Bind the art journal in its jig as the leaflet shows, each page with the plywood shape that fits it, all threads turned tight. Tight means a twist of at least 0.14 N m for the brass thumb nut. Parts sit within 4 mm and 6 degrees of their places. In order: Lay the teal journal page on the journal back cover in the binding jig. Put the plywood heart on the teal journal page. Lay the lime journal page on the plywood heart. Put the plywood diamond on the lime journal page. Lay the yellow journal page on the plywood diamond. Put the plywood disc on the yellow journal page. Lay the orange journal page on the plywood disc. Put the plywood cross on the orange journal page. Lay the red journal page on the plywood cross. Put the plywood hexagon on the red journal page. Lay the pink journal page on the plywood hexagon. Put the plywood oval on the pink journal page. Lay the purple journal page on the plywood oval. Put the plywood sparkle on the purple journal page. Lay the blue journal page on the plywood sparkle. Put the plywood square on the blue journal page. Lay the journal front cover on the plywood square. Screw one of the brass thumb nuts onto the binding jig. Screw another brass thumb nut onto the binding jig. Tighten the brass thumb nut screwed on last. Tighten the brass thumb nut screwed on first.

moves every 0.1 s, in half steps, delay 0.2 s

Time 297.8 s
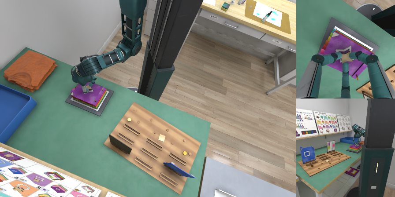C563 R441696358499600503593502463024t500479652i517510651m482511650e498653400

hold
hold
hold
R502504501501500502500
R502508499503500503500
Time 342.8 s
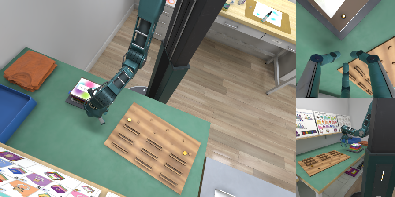C563 R472700318511599496599488490032t500475652i521512653m479512652e515649378

B450500499
B461500500
B474500500
B488500500
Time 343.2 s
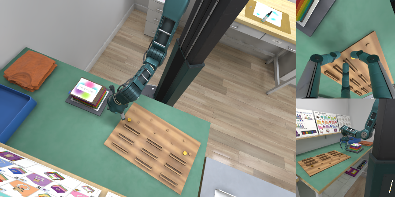C563 R494700324511599496599488489032t500475652i521512653m479512652e536649384

hold
hold
hold
hold
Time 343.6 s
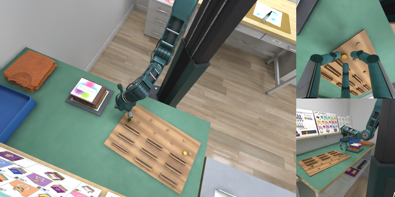C563 R498700326511599496599488489032t500475652i521512653m479512652e539649385

hold
hold
hold
hold
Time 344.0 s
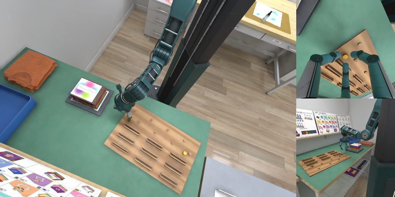C563 R498700326511599496599488489032t500475652i521512653m479512652e539649385

R507512483502494507500
R518522468504488514500
R522528463506484516500
R516524469504486514500
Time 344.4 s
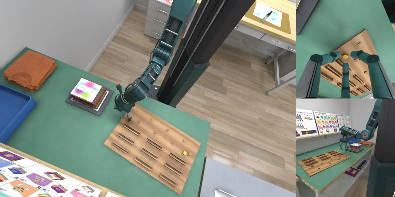C563 R499702324509600497599491492032t500475652i521512653m479512652e540648383

R510518482502490509500
R505510491501494504500
hold
hold
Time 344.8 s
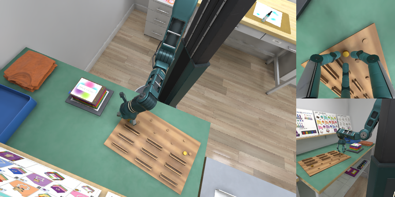C563 R502707318500600500600500501032t500475652i521512653m479512652e541648380

R500498500
hold
hold
hold
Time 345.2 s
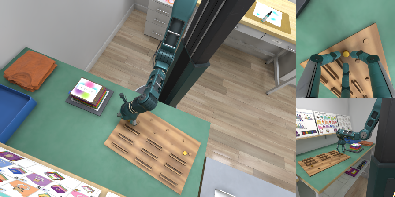C563 R502707318500600500600500501032t500475652i521512653m479512652e541648380

R500516500
R502530499499502502500t500503500i497498500m502499500
R504536499t500505500i495497500m504498500
R502530499t500505500
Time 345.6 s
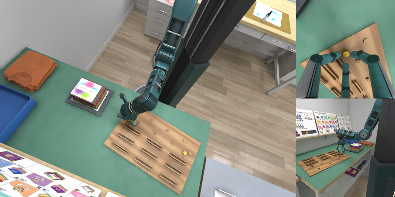C563 R502709318500600501600500501032t500476652i521512653m479512652e541647380

R500518500t500505500i495497500m504498500
Rt500505500i495497500m504498500
Rt500505500i495497500m504498500
Rt500501500i498499499m501500500
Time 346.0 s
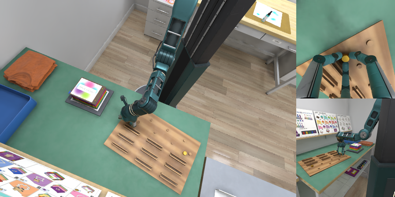C563 R502714318499600500600501500020t500482653i515509653m483510652e541647380

Rt500505497i492495495m507496496
R500500500t500510494i486492491m513492492
R500492500t500514493i483490490m516491491
R500482500t500513494
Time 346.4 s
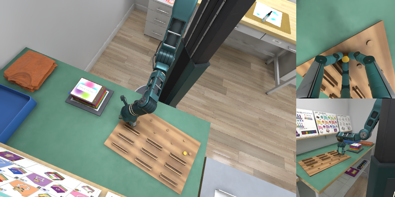C563 R502714318499600500600501500017t500483653i514508653m485509652e541647380

R499478502
R500478500
hold
R500494500
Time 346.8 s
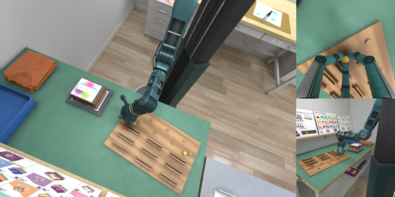C563 R502710318499600500600501500016t500484652i513508652m485509652e541648380

hold
R500500500
hold
hold
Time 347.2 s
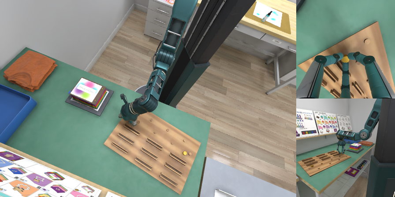C563 R502709318499600500600501500016t500484652i513508652m485509652e541648380

R498486499
R493474502500498500500
R476466510500494500500
R457466518500488500500
R434462526500484500500
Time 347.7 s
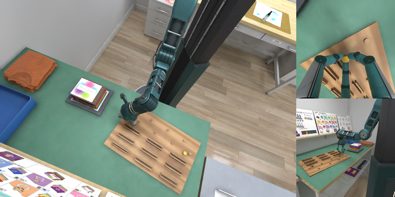C563 R501706318499600500600501501016t500484652i513508652m485509652e541648381

R417458533500484500500
R408458535500484500500
R406458534500482500500
R406460534500482500500
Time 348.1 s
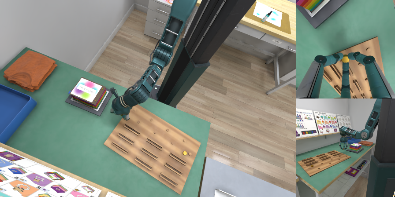C563 R487698324499600500599501512016t500484652i513508652m485509652e536648383

R406462536499482502500
R407470539499482502500
R411478540500484500500
R431494536500486500500
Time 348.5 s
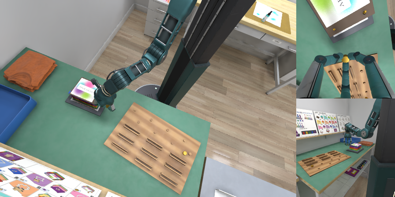C563 R468690331499600500597501525016t500484652i513508652m485509652e527646384

R455506524500488500500
R479510515
R489504507500496500500
hold
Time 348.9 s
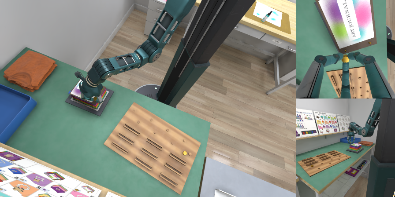C563 R455689338500600500594500534016t500484652i513508652m485509652e521644385

hold
hold
hold
hold
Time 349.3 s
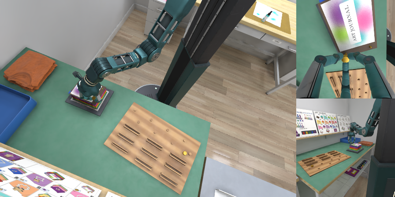C563 R454690338500600500594500535016t500484652i513508652m485509652e521644385

R502512499
R504522499501500502500
R504522501
R500514500
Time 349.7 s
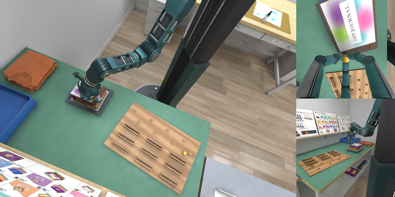C563 R454692338500600500594500535016t500484652i513508652m485509652e522644385

R500512500
R500512500500502500500
R500508500500504500500
R500502500500514500500
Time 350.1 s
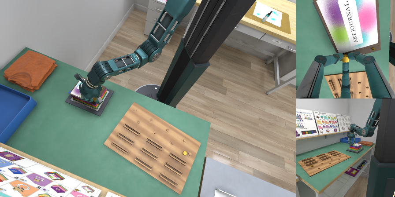C563 R454695338499600500594501535016t500484652i513508652m485509652e522645386

R500502500501552498500
R500504500501592498500
R500504500500612500500
R501502498499618502500
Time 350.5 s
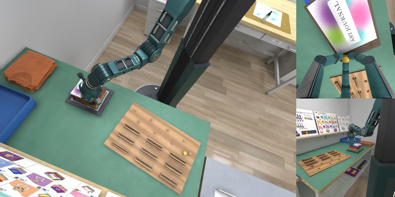C563 R454695338500600500600500501016t500484652i513508652m485509652e521643382

R501502498499618502500
R498502499500618500500
R498502499501618498500
R498502499501612498500
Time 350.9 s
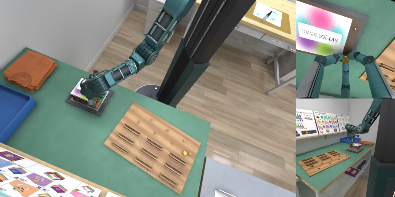C563 R455695338499600499568500427016t500484652i513508652m485509652e514635372

R498502499502576499500
R498502499501536498500
hold
hold
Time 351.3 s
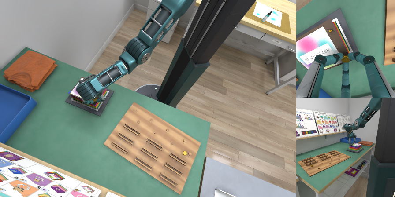C563 R455695338499600501519501402016t500484652i513508652m485508652e505625365

R498502501500500500500
hold
Rt500509496i488493494m511493494
R498502499t500503498i496498498m504497498
R499502498499490498500t500499500i501500500m499500500
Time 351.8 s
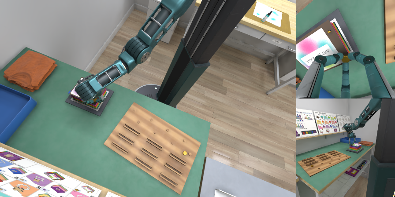C563 R455695338499600501518501402016t500484652i513508652m485509652e505625365

R499502498499452498500t500499500m499501500
R501502498500410500500t500499500i501501500m498501500
R502502499500388500500t500498500i501501500m498501500
R502500501500382500500t500497499i502501499m497502500
